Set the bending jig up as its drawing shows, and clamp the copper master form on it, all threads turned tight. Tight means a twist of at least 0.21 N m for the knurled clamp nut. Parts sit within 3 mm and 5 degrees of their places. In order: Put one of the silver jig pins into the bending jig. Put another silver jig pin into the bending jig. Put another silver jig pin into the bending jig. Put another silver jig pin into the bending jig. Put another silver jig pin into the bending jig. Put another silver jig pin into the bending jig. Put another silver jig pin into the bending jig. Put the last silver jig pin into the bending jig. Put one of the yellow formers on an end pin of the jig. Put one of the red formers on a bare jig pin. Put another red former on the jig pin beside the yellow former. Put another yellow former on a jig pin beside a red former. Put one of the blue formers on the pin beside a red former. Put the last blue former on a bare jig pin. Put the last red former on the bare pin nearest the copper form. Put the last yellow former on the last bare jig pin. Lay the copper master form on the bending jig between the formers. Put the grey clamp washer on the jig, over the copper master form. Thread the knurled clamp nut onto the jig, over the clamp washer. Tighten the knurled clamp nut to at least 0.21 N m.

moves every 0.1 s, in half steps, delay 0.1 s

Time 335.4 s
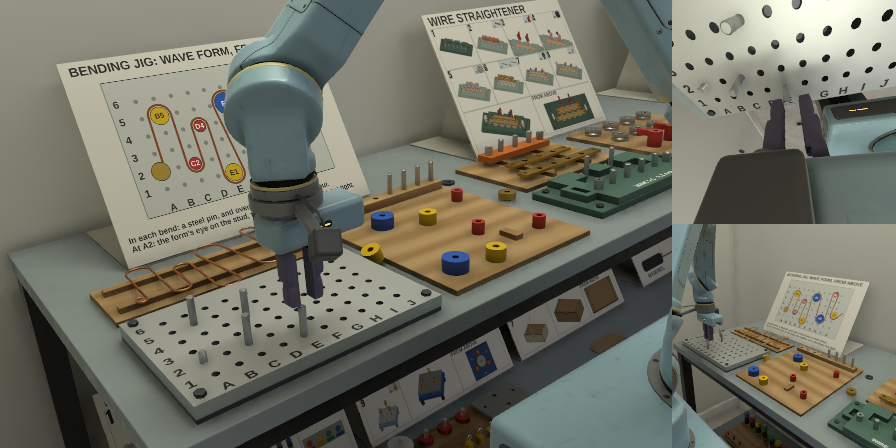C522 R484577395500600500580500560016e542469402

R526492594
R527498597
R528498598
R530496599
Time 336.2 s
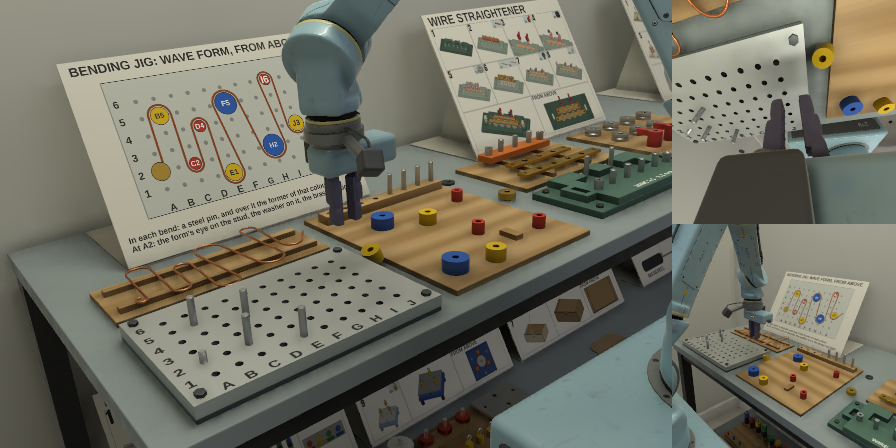C522 R496573437500600500580500560016e554469418

R529498601
R527498600e521520548
R527498597e519522547
R527498600e518522546
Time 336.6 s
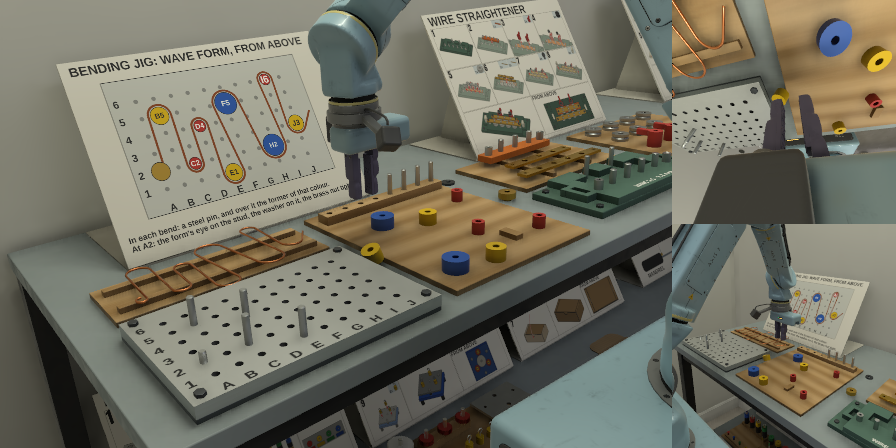C522 R502573459500600500580500560016e559472428

R527496600e514524545
R528498598e514528545
R527498595e511530545
R525502592e510532545
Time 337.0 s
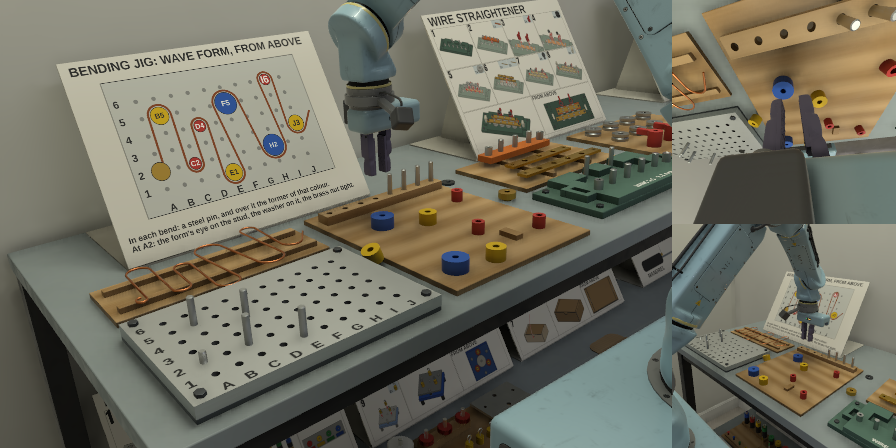C522 R508572480500600500580500560016e562478438

R522506579e508532539
R514514549
R507520519
R500514504
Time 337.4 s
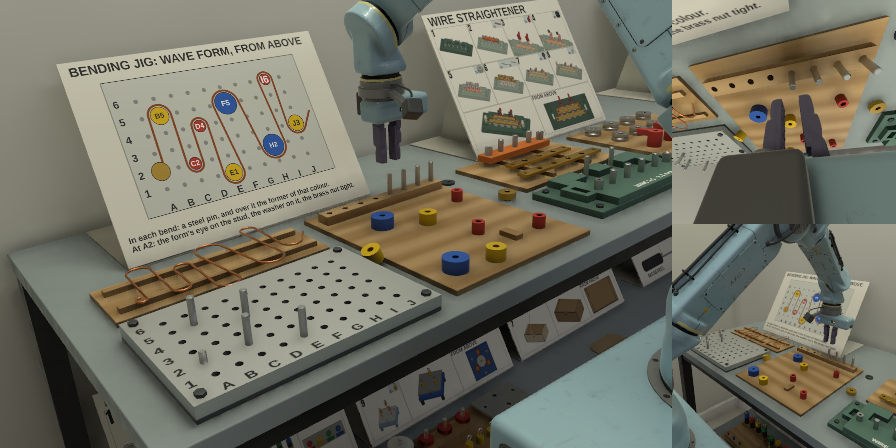C522 R513574497500600500580500560016e564484446

hold
R500500500
hold
hold
R500510500
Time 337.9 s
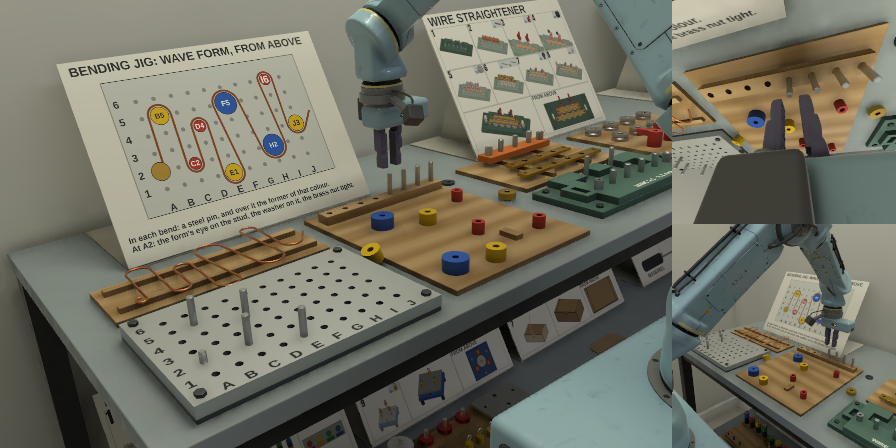C522 R513575497500600500580500560016e564485447

R500520500500502500500
R500528500
R500532500
R502530501
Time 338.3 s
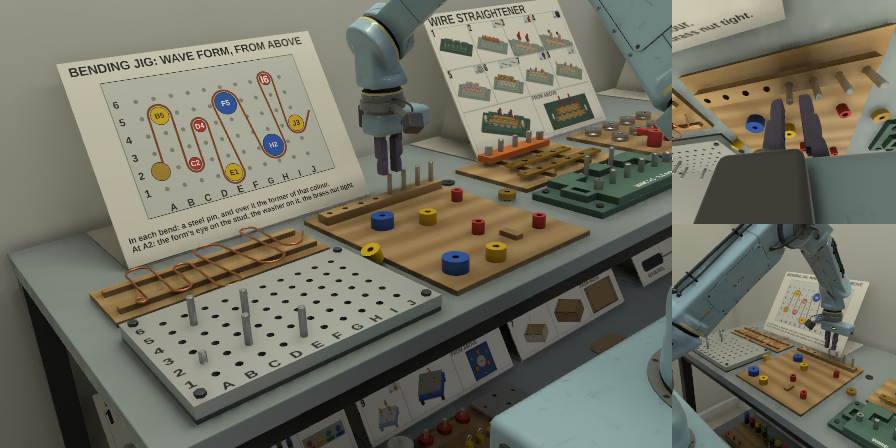C522 R513579497500600500581500559016e563486448

R505520503
R504508502
hold
R500500500
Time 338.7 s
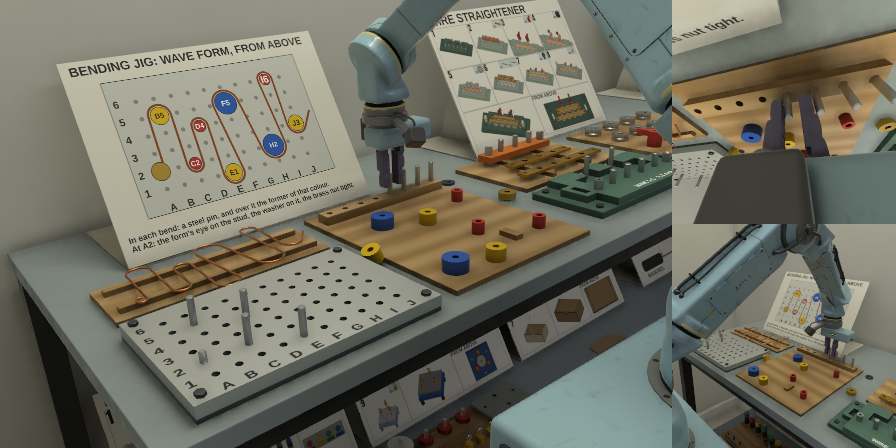C522 R513584498500600500581500559016e563488450

R502500501500500500484
hold
hold
hold
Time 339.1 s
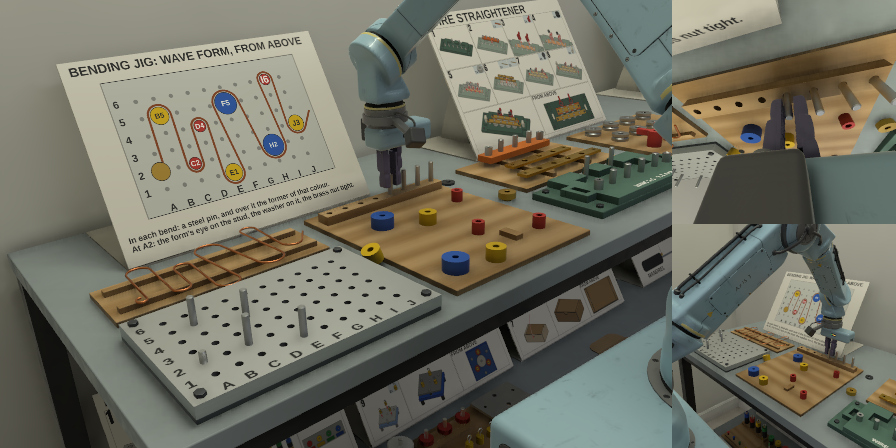C522 R513584498500600500581500559007e563488450

hold
hold
R498490499
R498476499
R500464500
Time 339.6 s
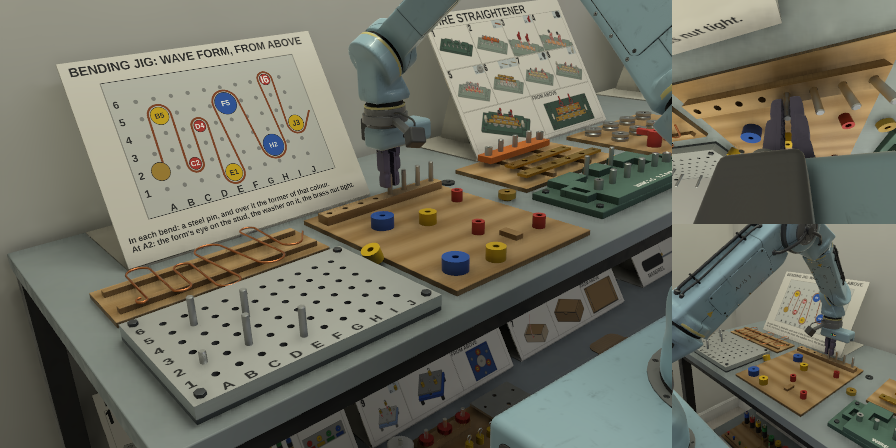C522 R514584498500600500581500559006e563488450

R497456496
R486448473
R473444445
R461464419
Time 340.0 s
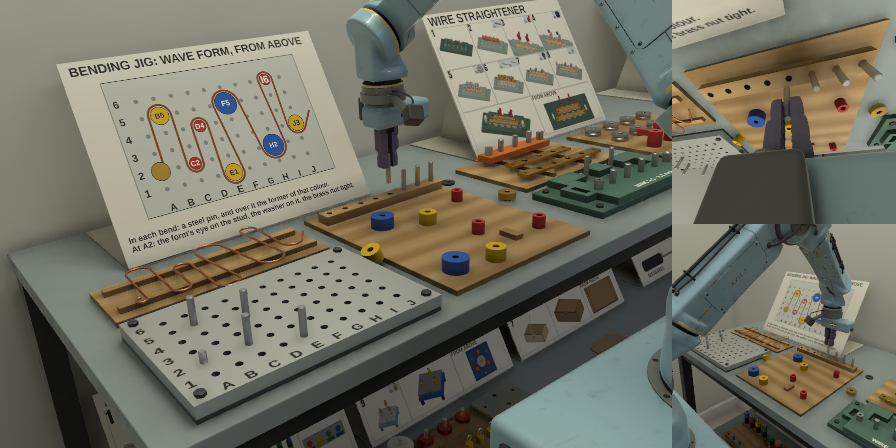C522 R512574496500600500581500559006e564483445

R454488407
R450500401
R451500399e479480461
R451500399e478484463
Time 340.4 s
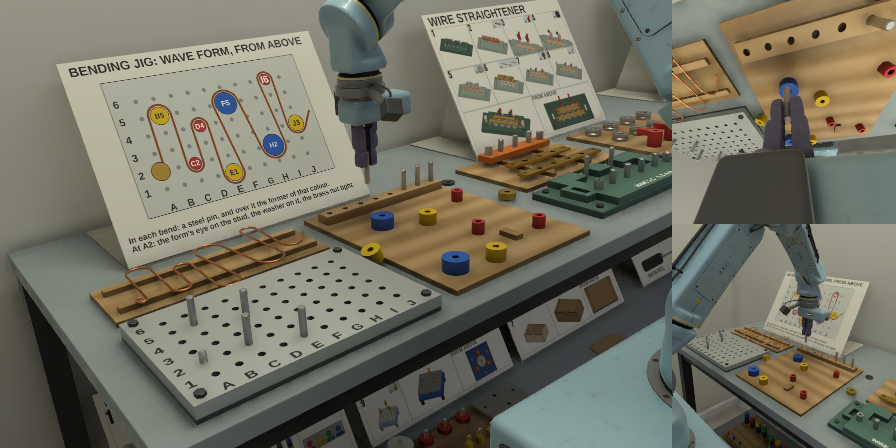C522 R503569476500600500581500559006e560476435

R450500401
R449500398
R451500399
R450500401500498500500
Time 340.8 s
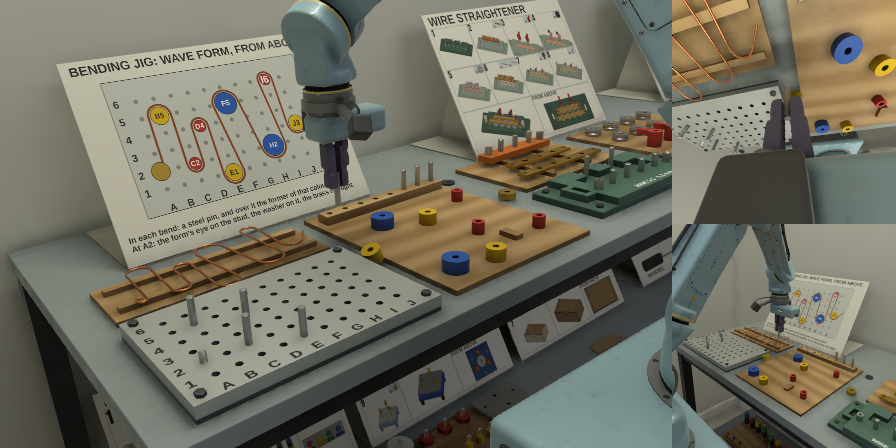C522 R492569454500600500581500559006e554473426

R450500401
R449500398
R452504401
R458522416
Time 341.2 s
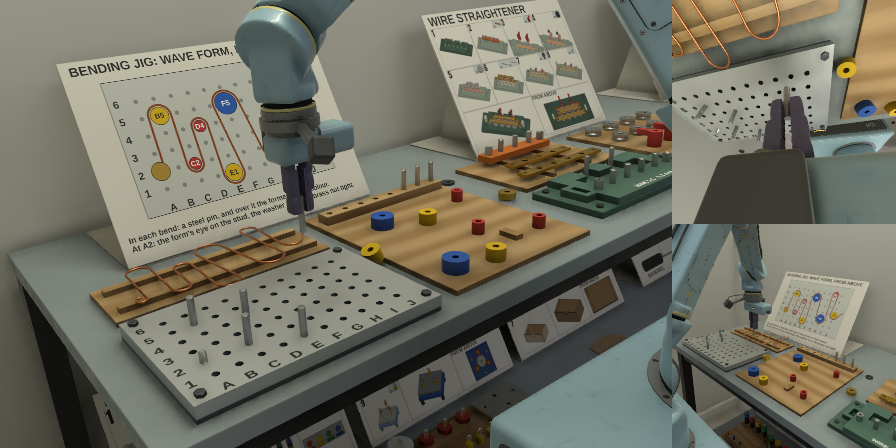C522 R481569432500600500580500560006e547472417

R469540436500500500500
R482542464
R492532485e480514508
R499518497
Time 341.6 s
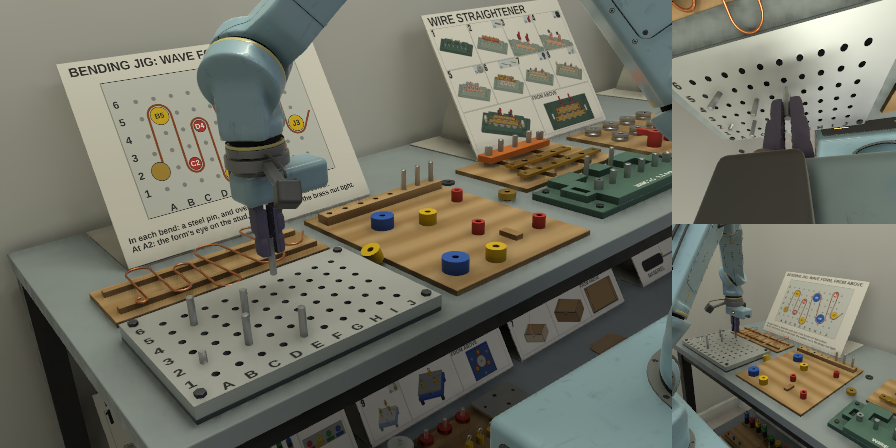C522 R474576418500600500580500560006e538475413

R500508500
hold
hold
hold
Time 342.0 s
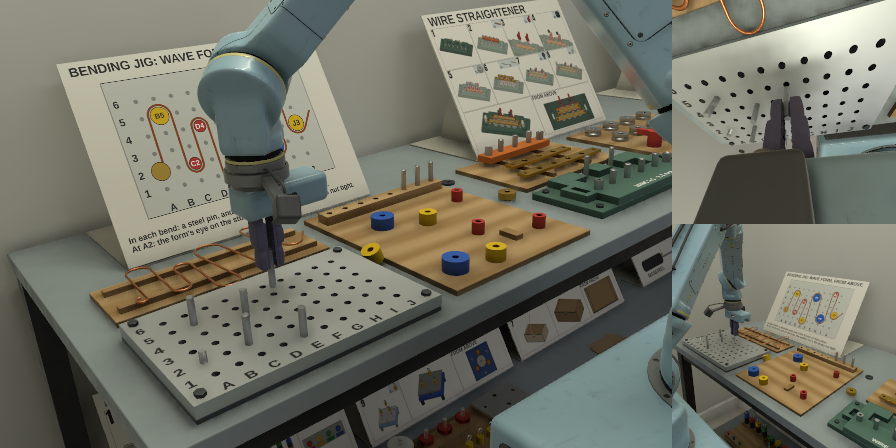C522 R474579417500600500580500560006e537476415

R500504500
R500510500
R500514500
R500514500
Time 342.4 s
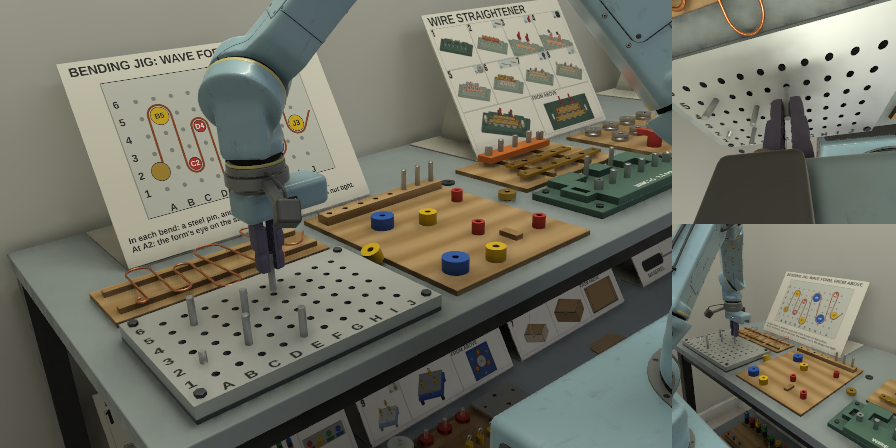C522 R474580417500600500580500560006e537476415

R500514500
R500514500
R500516500
R500514500
